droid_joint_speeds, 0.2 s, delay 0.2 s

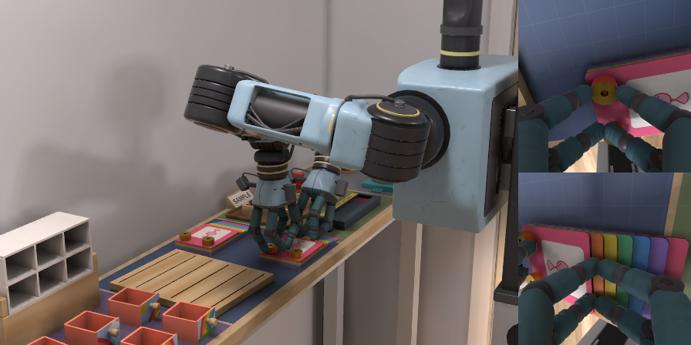R joints 65 67 -88 121 -87 51 -44, 379 -130 842, 0 54 -84, 1 -84 -54, 0, tips 19 -10 131, 19 1 127, -19 -2 126, -19 -15 130. L joints 100 9 -115 95 -76 68 -21, 390 -17 859, -8 2 -100, -20 -98 0, 18, tips 19 17 130, 19 -18 131, -19 -6 127, -19 6 127. Torso joints 671. Base. Camera -336 1298 1455, 48 -83 -29, -87 -50 -1

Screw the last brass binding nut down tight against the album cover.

[0.00, 0.00, 0.00, 0.00, 0.00, 0.00, 0.00, 1.00, 0.000, 0.000, 0.000, 0.000, 0.000, 0.000, 0.000, 0.000, 0.000, 0.000, 0.000, 0.000, -0.05, 0.02, 0.04, 0.00, -0.20, 0.10, -2.04, 0.97, 0.000, 0.000, 0.000, 0.000, 0.000, 0.000, 0.000, 0.000, 0.000, 0.000, 0.000, 0.000, 0.000, 0.000, 0.000, 0.00]
